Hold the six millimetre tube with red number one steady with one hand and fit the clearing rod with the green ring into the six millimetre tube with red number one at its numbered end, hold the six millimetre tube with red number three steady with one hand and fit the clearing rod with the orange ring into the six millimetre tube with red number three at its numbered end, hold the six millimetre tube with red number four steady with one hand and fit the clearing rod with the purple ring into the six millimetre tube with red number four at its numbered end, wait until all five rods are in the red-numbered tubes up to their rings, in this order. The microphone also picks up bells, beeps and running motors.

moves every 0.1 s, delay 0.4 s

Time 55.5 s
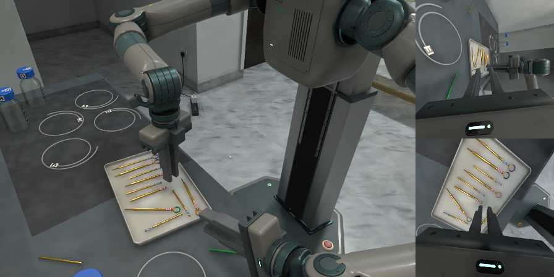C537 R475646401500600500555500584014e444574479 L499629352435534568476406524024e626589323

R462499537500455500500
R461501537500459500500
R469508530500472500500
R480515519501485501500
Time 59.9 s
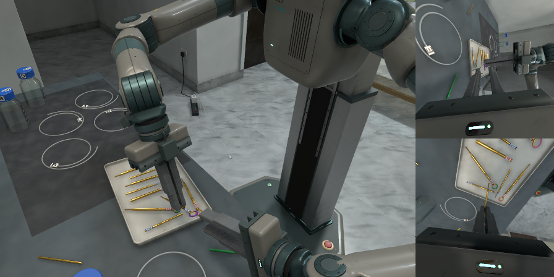C537 R485637368524594476572500569004e451575468 L500629352435534568476406524024e626588323

L486505516500500500497
L485506517
L487505515500500500497
L491504511
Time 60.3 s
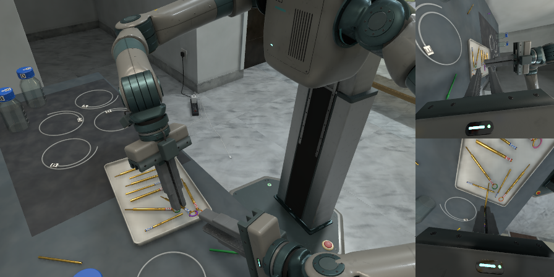C537 R485637368524594476572500569004e451575468 L499629353435534568476406524021e625589323

L496502507
L499500504
hold
hold
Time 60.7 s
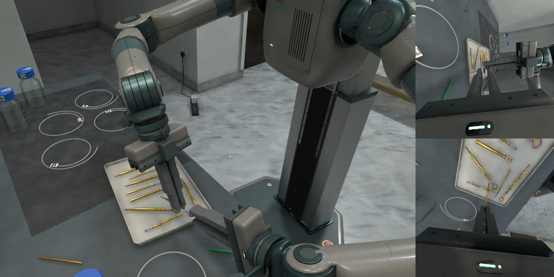C537 R484637368524594476572500569004e451575468 L493631358435534568476406524015e621593324

L500499501499500500497
hold
L500499501500500500497
hold
L501499501500500500497
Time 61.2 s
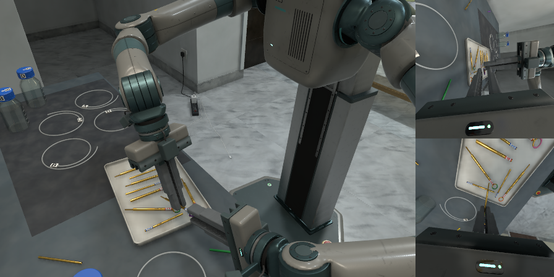C537 R485637368524594476572500569004e451575468 L493632359435534568476406524015e620594324

hold
hold
hold
L504497498
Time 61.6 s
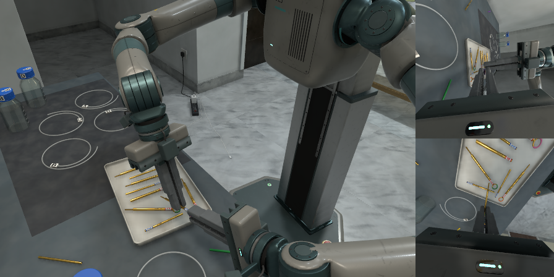C537 R484637368524594476572500569004e451575468 L493632359435534568476406524007e620594324

L510493492e506491498
L519489482e513484497
L528484472
L534481465
L537479462
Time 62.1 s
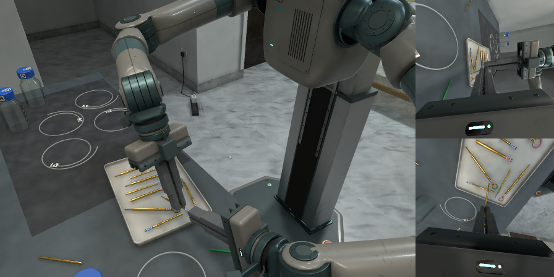C537 R484637368524594476572500569004e451575468 L493632359435534568476406524002e620594324

L534481466
L528484472
L519489482
L510493491
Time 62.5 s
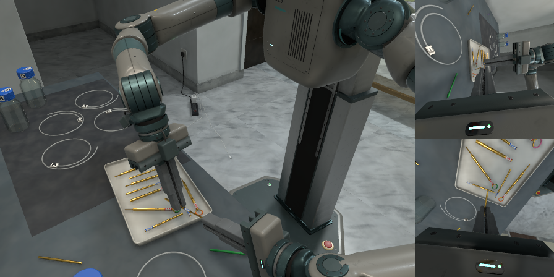C537 R485637368524594475572500569004e451575468 L502627350435534568476406524003e627586323

hold
hold
hold
R493499510
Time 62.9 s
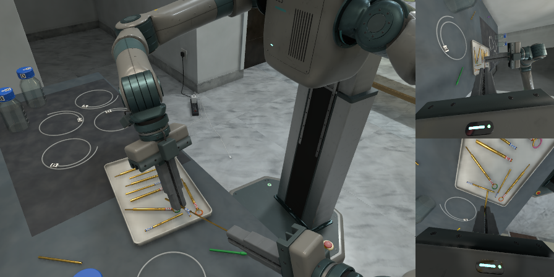C537 R485637368524594476572500569004e451575468 L512622339435534568476406524003e634578323

R484499520500499500500
R475501535501492501500
R471503546503484503500
R470504553504473506500
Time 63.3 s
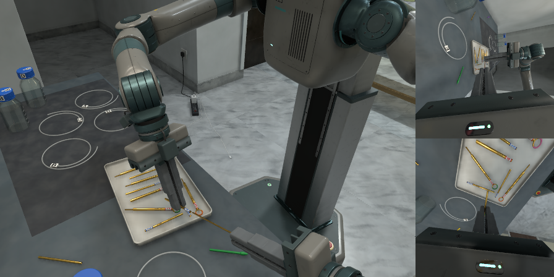C537 R484637368524594476572500569004e451575468 L513621338435534568476406524002e634577323

R471504555505465508500
R471505554506460510500
R472505552505458511500
R472505550504457512500
